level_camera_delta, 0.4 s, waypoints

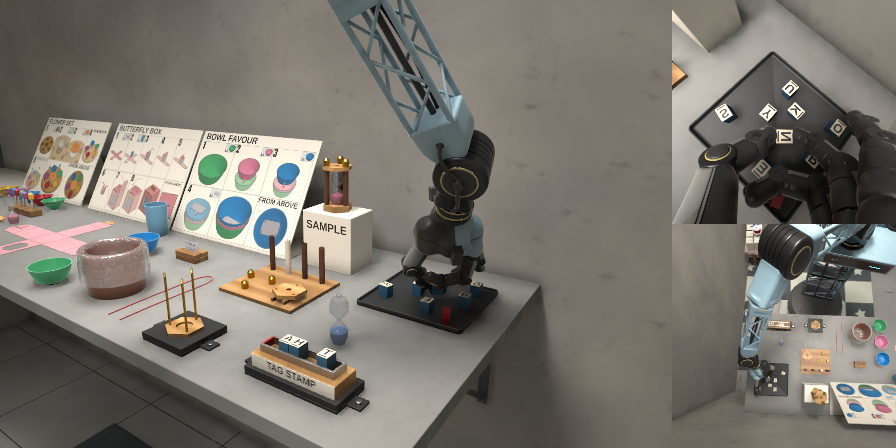R 188 372 880, 0 87 50, 100 -4 7, 17, tips 0 -21 176, 30 91 178, 0 20 179, -30 -25 119. Base. Camera 423, 0 29 96, 100 1 0

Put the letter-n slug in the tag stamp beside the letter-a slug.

R447433380501475499485t500506498m500490496r500500500
